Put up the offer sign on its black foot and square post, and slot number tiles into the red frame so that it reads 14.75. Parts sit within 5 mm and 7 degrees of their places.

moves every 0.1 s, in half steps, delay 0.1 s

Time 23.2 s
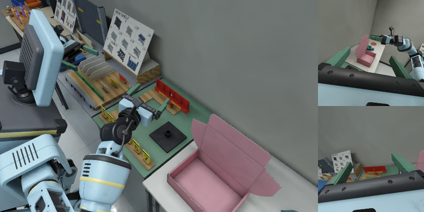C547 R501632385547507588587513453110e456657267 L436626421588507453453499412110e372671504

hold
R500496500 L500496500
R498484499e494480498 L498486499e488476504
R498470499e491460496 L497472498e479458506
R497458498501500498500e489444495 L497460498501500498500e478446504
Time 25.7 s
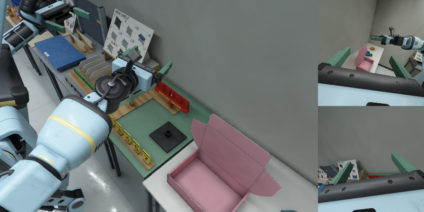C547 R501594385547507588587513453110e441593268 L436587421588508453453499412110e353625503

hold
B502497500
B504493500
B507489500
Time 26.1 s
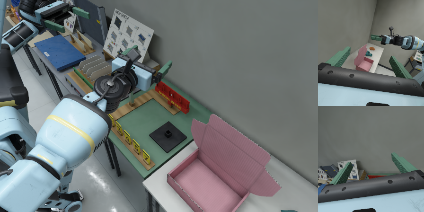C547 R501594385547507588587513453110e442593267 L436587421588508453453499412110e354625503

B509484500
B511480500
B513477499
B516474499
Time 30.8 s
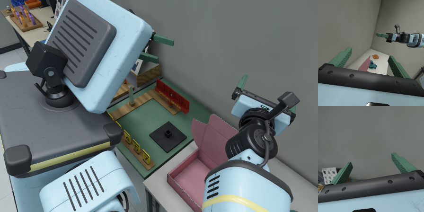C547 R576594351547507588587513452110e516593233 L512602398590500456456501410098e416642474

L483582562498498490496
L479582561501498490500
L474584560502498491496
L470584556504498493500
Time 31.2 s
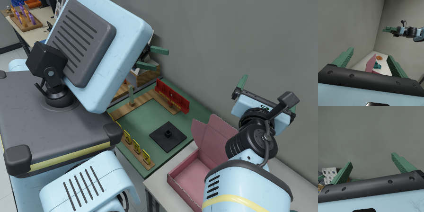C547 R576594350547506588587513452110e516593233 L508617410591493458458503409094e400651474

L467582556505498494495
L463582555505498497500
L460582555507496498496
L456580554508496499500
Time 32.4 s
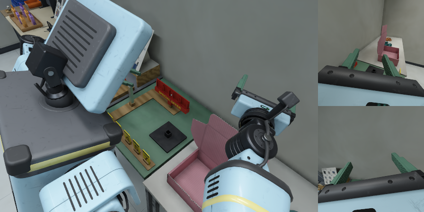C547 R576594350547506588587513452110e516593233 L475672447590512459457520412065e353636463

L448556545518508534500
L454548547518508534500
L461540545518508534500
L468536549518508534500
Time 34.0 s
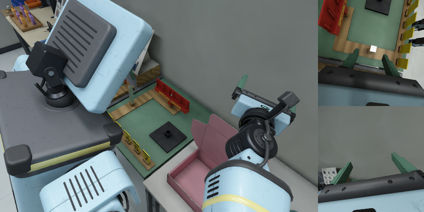C547 R576594351547507588587513452110e516593233 L462705480534587463427500432065e372650471

hold
hold
hold
L501510496
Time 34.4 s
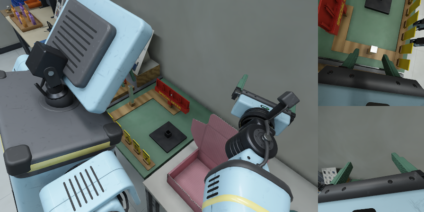C547 R576594350547506588587513452110e516593233 L462706480534587464427500432065e372650471

L504524490502502501492
L507540482503502500500
L511550478503502500481
L513554479
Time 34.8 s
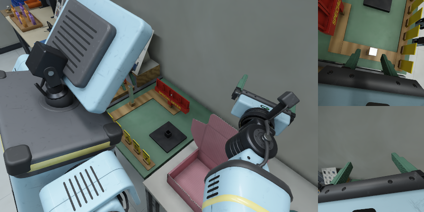C547 R576594350547507588587513452110e516593233 L463712477533587464426501433050e373651470

L516548482500500500493
L515536486
L511524491
L504512495
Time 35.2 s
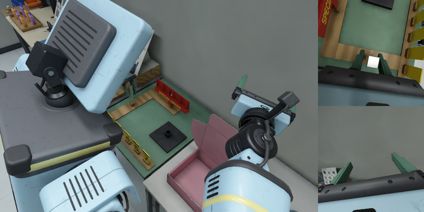C547 R576594351547507588587513452110e516593233 L466722473533587464426501433036e375656470

hold
hold
L500500500500500500464
hold
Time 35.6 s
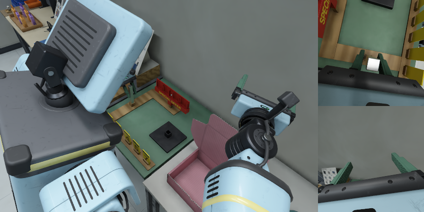C547 R576594350547506588587513452110e516593233 L466723473533587464426501433029e376657470

hold
hold
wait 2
L500486500
L500470500
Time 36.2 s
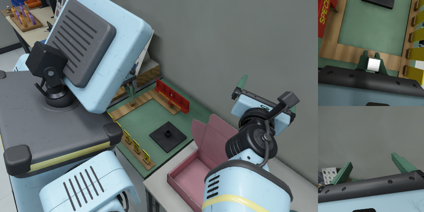C547 R576594350547506588587513452110e516593233 L466723473533587464426501433020e376657470

L500452500
L503438497
L509434489
L520438477e508482507
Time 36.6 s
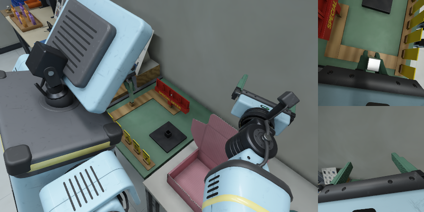C547 R576594350547506588587513452110e516593233 L467711472533587465426501433020e375653471

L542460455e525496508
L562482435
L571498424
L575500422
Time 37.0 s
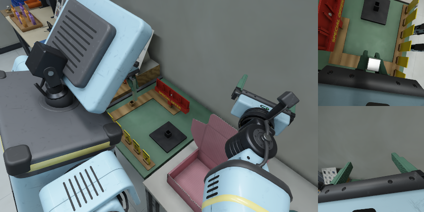C547 R576594350547507588587513452110e516593233 L475704463533587464426501433020e380653472

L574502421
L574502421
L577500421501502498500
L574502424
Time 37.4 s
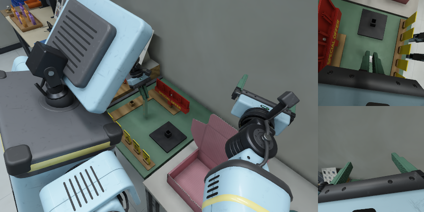C547 R576594350547507588587513452110e516593233 L491704446533587464426501433002e396660472

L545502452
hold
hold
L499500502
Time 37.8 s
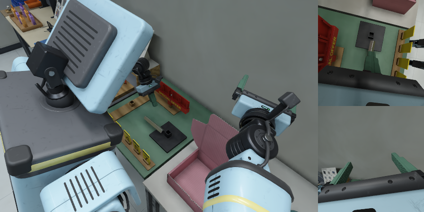C547 R576594350547507588587513452110e516593233 L501704435533588465425501434000e407663470

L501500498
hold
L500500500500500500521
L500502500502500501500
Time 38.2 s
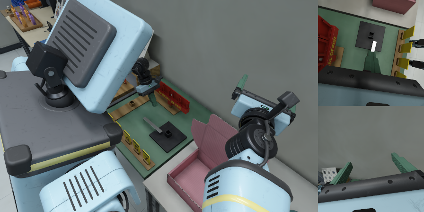C547 R576594350547507588587513452110e516593233 L501704435533587464425501434000e407663470

L500506497505500504540
L502514494511500509537
L502520491517500514500
L503526487521500518500
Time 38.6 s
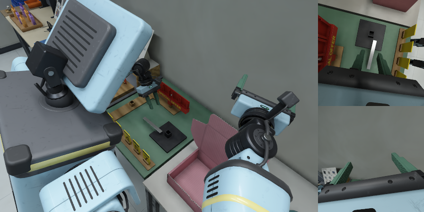C547 R576594351547506588587513452110e516593233 L501706434529591470425501434049e412663470

L503532487524500521500
L505532485526500522500
L505532485527500524500
L505532485527502524500
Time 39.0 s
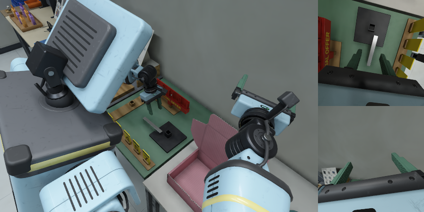C547 R576594351547507588587513452110e516593233 L502713431514598487425502434050e424663466

L502532486527502524500
L502530486527500524500
L503530484527500524500
L505528485527500524500
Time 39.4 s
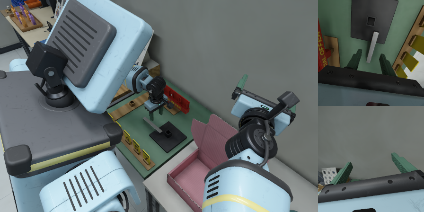C547 R576594351547507588587513452110e516593233 L503719428498600505424502435050e435664461

L503526484526500522500e564494460
L503524487523502520500e558484463
L504522490520502517500e550480467
L498528496514500512500e535484475
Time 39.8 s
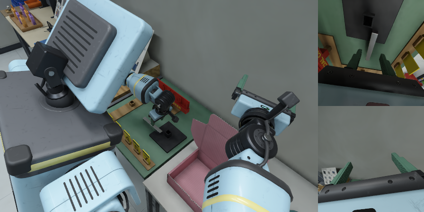C547 R576594350547506588587513452110e516593233 L504726425480595526423501436050e451661451

L493538505508500507500e515498489
L491536511e500508497
L492528509
L496512505
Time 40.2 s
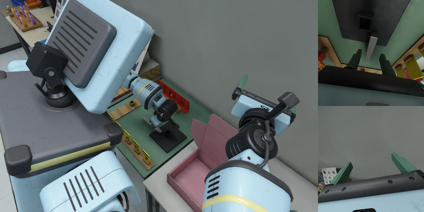C547 R576594351547506588587513452110e516593233 L502733426476592531423502436050e452662449

L497506500
hold
hold
L497506503500498500500
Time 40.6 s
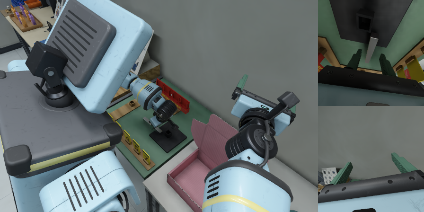C547 R576594350547507588587513452110e516593233 L502734426476592531423502436050e452662450

L495516509498498499496
L491528513497498500500
L488536516497498500494
L490538515498498499500
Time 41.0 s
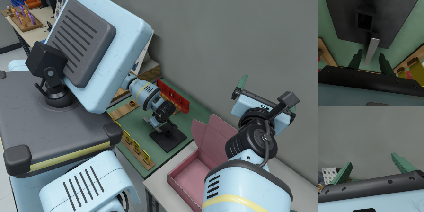C547 R576594350547507588587513452110e516593233 L500738428476593529424501435041e450664450

L491534511
L493526508
L496518507
hold
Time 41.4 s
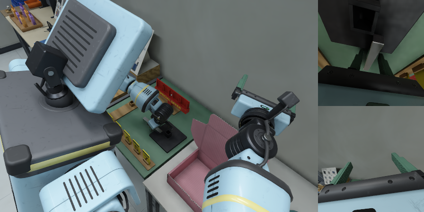C547 R576594350547506588587513452110e516593233 L499745430476593529424501435040e448667450

L499502502500500500497
hold
L498500499500500500460
hold
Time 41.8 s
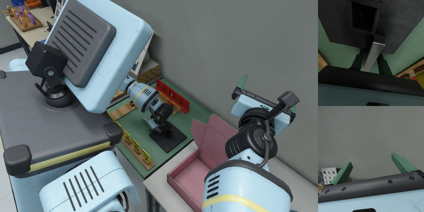C547 R576594350547506588587513452110e516593233 L499746431476593529424501435031e448667450

L500500500
hold
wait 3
L500490500
L500476500
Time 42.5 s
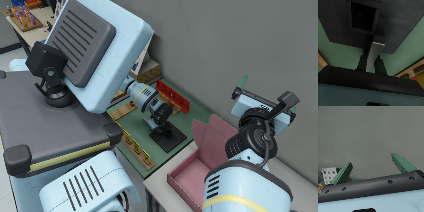C547 R576594350547507588587513452110e516593233 L498746431476593529424501435019e448667450

L500460500
L501452498
L503450500497500497500
L503454497494500495500
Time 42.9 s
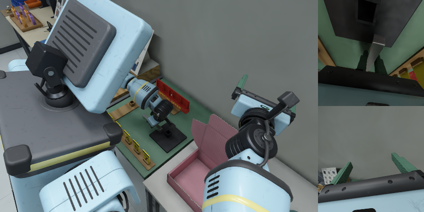C547 R576594350547506588587513452110e516593233 L499738431477593529424501435019e447664453

L508464494488500489500
L515478489482500484500
L519484487476500479500
L520484486473500476500
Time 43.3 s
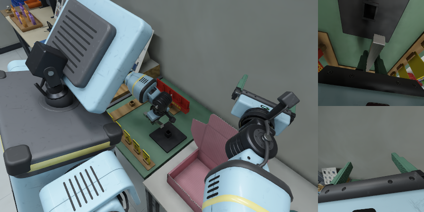C547 R576594350547506588587513452110e516593233 L500730429484597520424501435019e444660457

L520482486471500475500
L520480486471500475500
L520480486473500476500
L520480483473500476500
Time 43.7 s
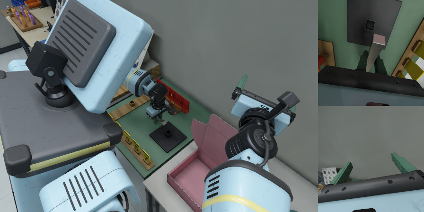C547 R576594350547506588587513452110e516593233 L505726426502600499424501435019e435661462

L520480483473500476500
L520478486473498476500
L520478486471498475500
L520476486473500474500
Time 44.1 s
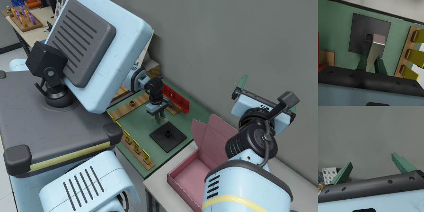C547 R576594350547506588587513452110e516593233 L509722423519596479425500434019e428663465

L519476487474500475500
L520476486473500476500
L520476486471500475500
L519474487471500475500
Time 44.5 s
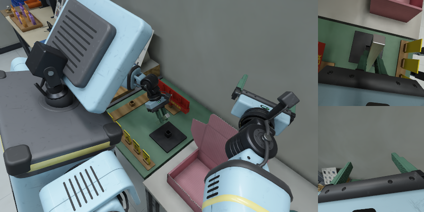C547 R576594350547506588587513452110e516593233 L514716419538582458425500434019e419668466

L517474486473500476500
L517474486473500476500
L518476489474500478500
L516478490476500479500
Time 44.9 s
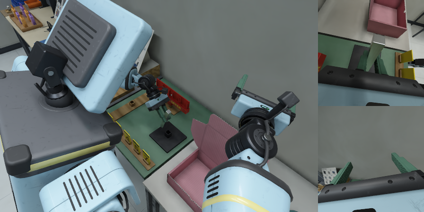C547 R576594350547506588587513452110e516593233 L518711416550566444425500434019e415672465

L512492492480500483500
L508506494486500488500
L505514497492500493500
L501518498
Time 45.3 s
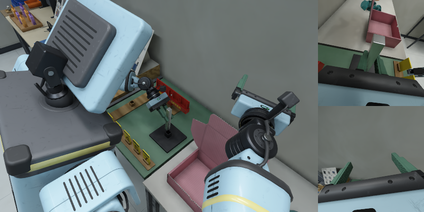C547 R576594351547507588587513452110e516593233 L520709415557551435425499434019e412678462

L500512500
L500504500
hold
hold
L501502498
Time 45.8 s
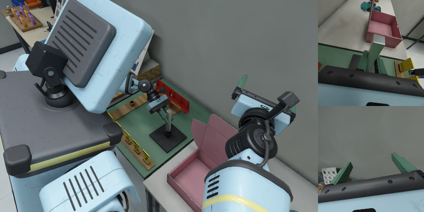C547 R576594350547506588587513452110e516593233 L521711415558550435425499434019e412679461

L503506497500498500500
L503508497
L501510498
L501510498
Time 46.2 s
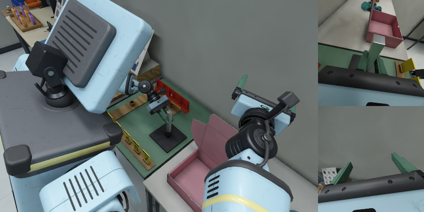C547 R576594350547507588587513452110e516593233 L521713414558550435426500433019e412680461

L501510498
L500510500
L498512499
L500510500
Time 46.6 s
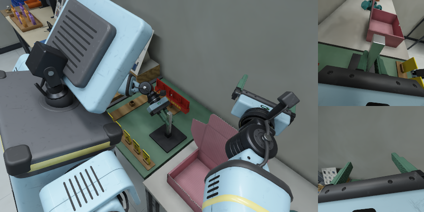C547 R576594350547507588587513452110e516593233 L521715414558550435426499433019e413681460

L500510500
L500510500
L500510500
L500510500
